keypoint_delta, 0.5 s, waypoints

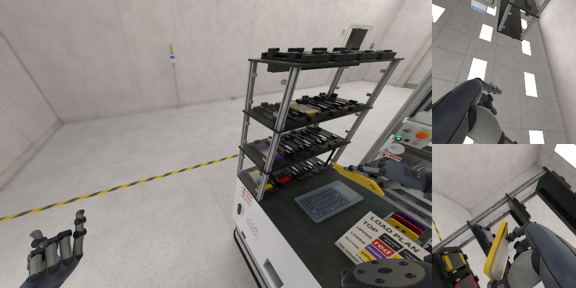R 493 381 350, -38 73 57, -72 -62 32, 47, tips 15 6 125, 15 91 125, 7 45 63, -10 43 56, -22 42 51. L -350 330 161, -39 -55 74, -90 39 -19, 72, tips 15 12 123, 15 -106 123, 6 -44 74, -10 -41 66, -22 -39 59. Base. Head -20 34. Camera 681, 0 57 82, 100 0 0

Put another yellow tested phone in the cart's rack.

R501499499488491505510510495t502526498i501476499m500500500r500500500l501499500 L501500499503497500495501499i500500500m500499499r500500500l500500500 B608492418
